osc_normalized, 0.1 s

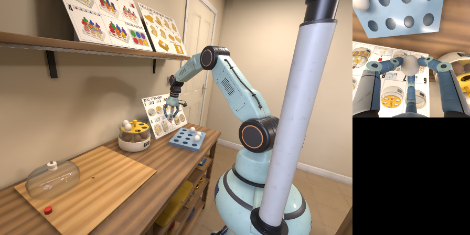R 547 -299 164, 12 -2 -99, 44 90 4, 35, tips 0 -28 146, 21 12 146, -22 13 146. Base. Camera 22 619 540, 43 -83 -34, -87 -49 8

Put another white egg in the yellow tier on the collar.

[0.095, 0.112, 0.025, 0.004, 0.000, -0.014, 0.71, 0.000, 0.000, 0.000, 0.000, 0.000, 0.000, 0.006, -0.003, 0.002, 0.000, 0.000, 0.000]
